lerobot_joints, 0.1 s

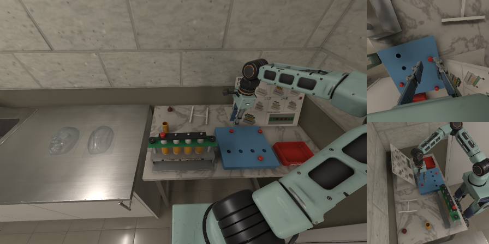R joints 73 58 84 105 -59 77 -63, 473 -149 132, -1 1 -100, 100 0 -1, 34. Torso joints 412. Base. Camera -1 132 647, 68 -2 -74, -3 -100 0
{"j1.pos": 72.6, "j2.pos": 58.3, "j3.pos": 84.2, "j4.pos": 105.1, "j5.pos": -59.5, "j6.pos": 77.3, "j7.pos": -62.7, "grip.pos": 25, "t1.pos": 411.6, "forward.pos": 0.0, "left.pos": 0.0, "turn_left.pos": 0.0}

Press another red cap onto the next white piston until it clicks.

{"j1.pos": 72.1, "j2.pos": 60.9, "j3.pos": 81.0, "j4.pos": 105.3, "j5.pos": -63.3, "j6.pos": 74.8, "j7.pos": -62.7, "grip.pos": 25, "t1.pos": 412.7, "forward.pos": 0.0, "left.pos": 0.0, "turn_left.pos": 0.0}
